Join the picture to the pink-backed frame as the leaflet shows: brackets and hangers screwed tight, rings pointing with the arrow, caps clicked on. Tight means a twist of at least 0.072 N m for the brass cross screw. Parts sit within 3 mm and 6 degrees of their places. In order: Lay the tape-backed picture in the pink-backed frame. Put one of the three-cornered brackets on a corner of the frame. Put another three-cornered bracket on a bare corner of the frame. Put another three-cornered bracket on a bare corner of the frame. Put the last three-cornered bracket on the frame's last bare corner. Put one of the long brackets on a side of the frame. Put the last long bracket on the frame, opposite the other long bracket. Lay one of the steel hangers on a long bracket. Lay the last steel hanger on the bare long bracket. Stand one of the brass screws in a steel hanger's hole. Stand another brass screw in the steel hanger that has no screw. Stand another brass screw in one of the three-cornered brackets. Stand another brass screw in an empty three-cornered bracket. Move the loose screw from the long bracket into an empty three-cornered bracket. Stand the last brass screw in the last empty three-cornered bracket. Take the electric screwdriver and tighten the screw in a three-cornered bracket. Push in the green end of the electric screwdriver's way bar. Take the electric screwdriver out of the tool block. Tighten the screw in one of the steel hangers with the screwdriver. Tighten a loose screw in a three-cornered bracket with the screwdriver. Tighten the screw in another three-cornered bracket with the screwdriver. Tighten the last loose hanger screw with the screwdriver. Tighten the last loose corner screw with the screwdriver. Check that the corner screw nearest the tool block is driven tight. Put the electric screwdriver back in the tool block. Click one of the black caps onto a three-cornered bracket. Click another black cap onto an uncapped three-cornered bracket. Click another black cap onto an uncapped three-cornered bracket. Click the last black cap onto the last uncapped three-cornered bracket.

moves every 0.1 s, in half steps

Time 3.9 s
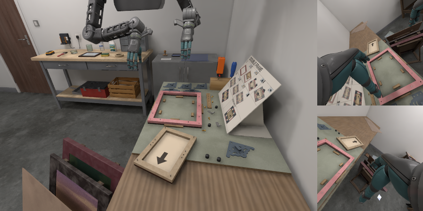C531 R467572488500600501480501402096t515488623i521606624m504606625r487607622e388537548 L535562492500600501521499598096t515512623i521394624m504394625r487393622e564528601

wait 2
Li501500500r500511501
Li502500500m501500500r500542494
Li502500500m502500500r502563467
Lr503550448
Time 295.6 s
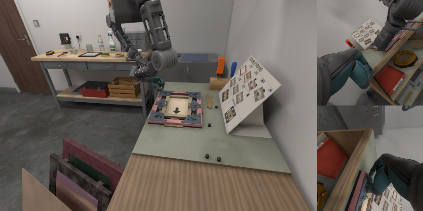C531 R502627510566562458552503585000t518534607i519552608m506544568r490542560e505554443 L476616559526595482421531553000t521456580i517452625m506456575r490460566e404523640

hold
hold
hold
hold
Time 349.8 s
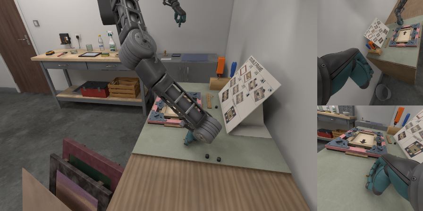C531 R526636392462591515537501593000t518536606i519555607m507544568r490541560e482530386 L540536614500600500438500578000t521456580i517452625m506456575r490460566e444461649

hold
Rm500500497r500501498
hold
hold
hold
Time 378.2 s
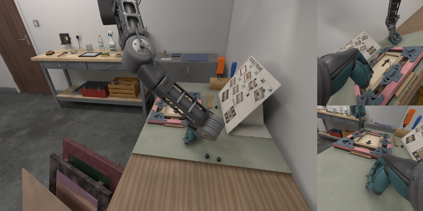C531 R525636393460591509523500597000t518536605i519555607m506544571r490540563e481535390 L500609483532592478424539551000t521456580i517452625m506456575r490460566e434555590

Ri500496499m500500497r500500497
Rm500500497
Rm500500497r500500497
hold
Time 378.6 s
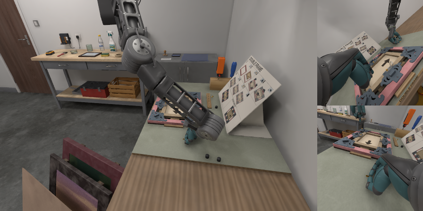C531 R525636393460591509523500597000t517536606i519554608m507544568r490540559e481535390 L500609483532592478424539551000t521456580i517452625m506456575r490460566e434555590

Rm500500497r500501498
hold
hold
R497498501m500501499r500501499 L477490506
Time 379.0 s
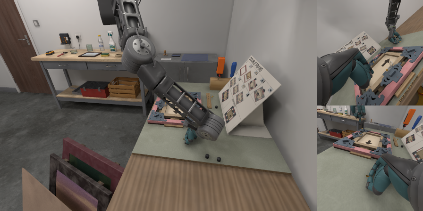C531 R525636393460591509523500597000t517536606i519554608m507544565r490541558e481535390 L500609483532592478424539551000t521456580i517452625m506456575r490460566e434555590

R497490501 L452482511
R496478502499500497500t501503498i501498499 L425480514
R496468502499502494500t501502499i500500499m500500501r500500501 L414484516
R488460507496504488500m500500502r500500502 L403490519
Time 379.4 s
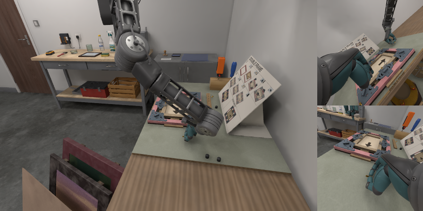C531 R525631394463592509524500597000t518536606i519554607m507544565r490542558e477532386 L484605486532592478424539552000t521456580i517452625m506456575r490460566e425550594

R480458515495506479500m500499503 L402494520e460470531
R471462521493506471500t500503498i500498500r500500502e421426446 L403496519e469472527
R468466526494508467500 L408498518
R463474530492508466500 L408502518
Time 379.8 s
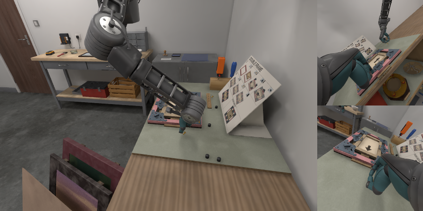C531 R519624398483598505529501596000t518538605i519552607m507543567r490542560e461518376 L464604490532592478424539551000t521456580i517452625m506456575r490460566e418544600

R460480534492508466500t500502500i500497499m500501500r500500499 L410506519
R458484537490508464500t500502500m500501499 L410508519
R461488532490508469500m500501498r500500498 L419510515
R475494519494506481500t500502499i500497499m500500498 L452508511
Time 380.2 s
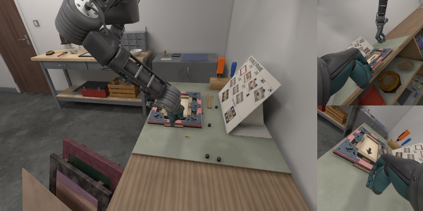C531 R512621405505600498534500594000t518539605i519551607m507545566r490542559e448506372 L447606494532592478424539552000t521456580i517452625m506456575r490460566e414540603

Rt500502499
Rm500500499
Rt500501500i500499499
Rm500500501r500500501
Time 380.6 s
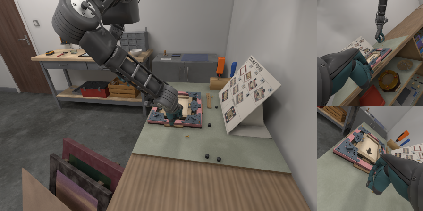C531 R512621405507600497535500594000t518539605i519551607m507544565r490542558e446505373 L446606494532592478424539552000t521456580i517452625m506456575r490460566e414539604

Rm500500502
Rr500500502
Ri500499500m500500502
Rt500496501i499505501m500500502r500499503
Rt500492501i499511500r500499505
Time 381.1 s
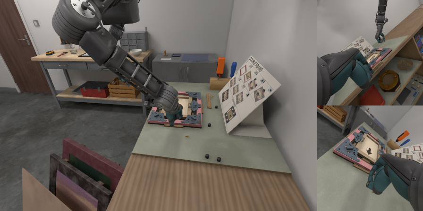C531 R512621405507600497535500594000t518538606i519552608m507544568r490542561e446505373 L447606494532592478424539552000t521456580i517452625m506456575r490460566e414539603

Rt500491502i498512500m500498505r500499505
Rr500499504
Rt500497500m499500505
hold
